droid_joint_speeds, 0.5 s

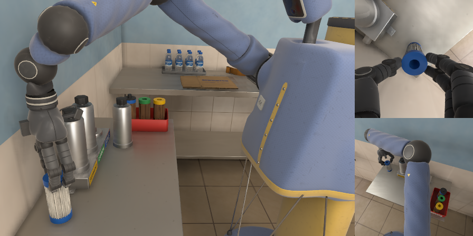R joints 124 -9 -120 74 -64 42 49, 793 247 127, 0 0 -100, -58 81 0, 45, tips 0 -35 177, 15 33 178, -15 33 178. Torso joints 463. Base. Camera 583 807 511, -13 -91 -39, -99 12 5

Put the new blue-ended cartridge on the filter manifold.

[0.03, 0.02, 0.02, 0.02, -0.03, 0.02, -0.01, 0.81, 0.000, 0.025, -0.008, 0.000, -0.022, -0.005, 0.000, -0.020, -0.006, 0.000, 0.000, 0.000, 0.000]
